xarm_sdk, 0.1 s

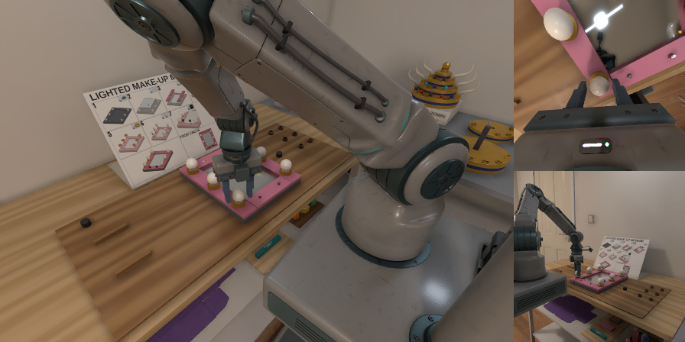R 395 33 71, 1 0 -100, -49 -87 -1, 48. Base. Camera 19 410 534, 52 -62 -59, -77 -64 0
arm.set_servo_cartesian([394.9, 32.8, 70.6, -179.7, -0.2, -29.2])
arm.set_gripper_position(373)
base.move(0.0, 0.0, 0.0)

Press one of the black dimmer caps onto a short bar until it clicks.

arm.set_servo_cartesian([394.7, 32.0, 87.4, -179.7, -0.2, -29.3])
